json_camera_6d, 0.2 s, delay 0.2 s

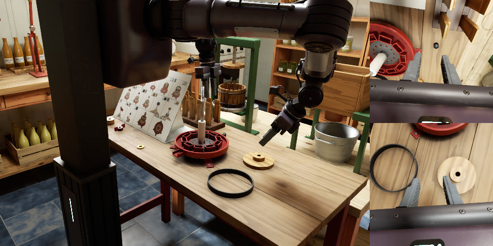R 265 53 1024, -50 67 56, 48 -33 82, 39. L 108 -124 1316, 12 95 28, 71 -27 65, 34. Base. Camera 564, 1 -93 -38
{"right": {"position": [0.265, 0.053, 1.024], "rotation": [-0.725, -0.670, 0.158, 0.478, -0.325, 0.816], "gripper": 0.039}, "left": {"position": [0.108, -0.124, 1.316], "rotation": [-0.692, -0.121, 0.711, 0.712, -0.275, 0.646], "gripper": 0.034}, "base": [0.000, 0.000, 0.000]}

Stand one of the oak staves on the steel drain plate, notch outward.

{"right": {"position": [0.265, 0.054, 1.024], "rotation": [-0.725, -0.670, 0.159, 0.478, -0.325, 0.816], "gripper": 0.039}, "left": {"position": [0.106, -0.115, 1.367], "rotation": [-0.671, -0.271, 0.690, 0.741, -0.252, 0.622], "gripper": 0.034}, "base": [0.000, 0.000, 0.000]}
